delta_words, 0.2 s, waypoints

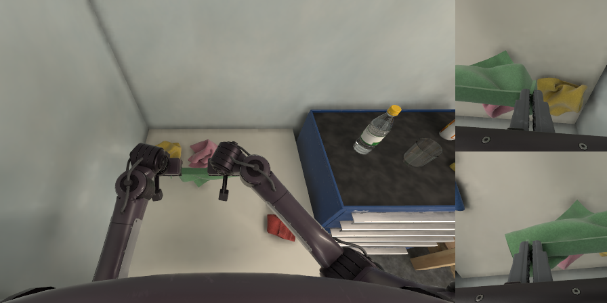R -1 635 361, 0 94 34, -100 0 1, 4. L -194 635 361, 1 94 34, -100 1 0, 4. Base. Head 0 54. Camera 1643, 0 82 58, 100 0 0

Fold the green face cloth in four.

R down 17 near 25 tipnear 2 close 4 L down 17 near 24 tipnear 2 close 4 B500500500
